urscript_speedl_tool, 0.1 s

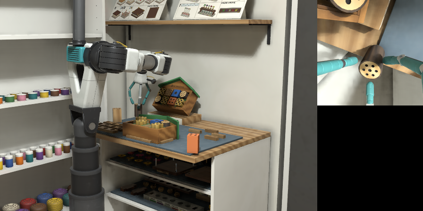R -119 447 2555, -12 95 29, -82 7 -57, 54, tips 0 -34 199, 29 17 200, -29 17 199. Base. Camera 1370, 0 18 98, 100 0 0

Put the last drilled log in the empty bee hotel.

speedl(in_tool([0.007, 0.002, 0.006, 0.00, 0.00, 0.00]), a=5)
rq_move(189)
set_thumb([0.000, 0.000, 0.000])
set_index([0.000, 0.000, 0.000])
set_middle([0.000, 0.000, 0.000])
set_base([0.000, 0.000, 0.00])
